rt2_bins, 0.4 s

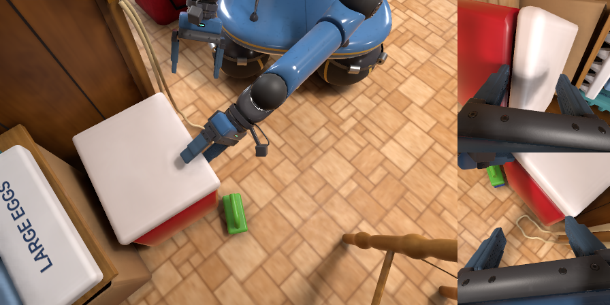R 407 -304 324, 57 -11 -82, 8 -98 19, 94. L 619 -278 270, 51 -67 -54, 33 -43 84, 75. Camera 849 -199 857, -39 -1 -92, -7 100 2

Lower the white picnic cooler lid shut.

0 128 128 128 128 128 128 1 127 130 124 128 128 128 53
